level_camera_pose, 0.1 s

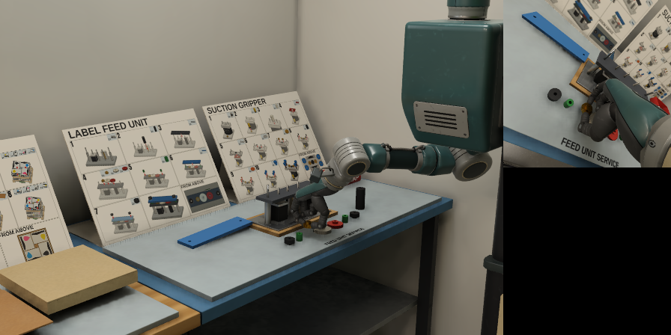R 138 565 1535, -1 100 1, -71 -1 70, 9, tips 18 30 106, 18 63 108, 6 45 62, -10 42 56, -22 42 51. Base. Camera 597, 0 26 97, 100 0 0
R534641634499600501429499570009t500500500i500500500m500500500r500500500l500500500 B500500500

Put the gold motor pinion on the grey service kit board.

R535646633499600500429499570000t500504498i501493497
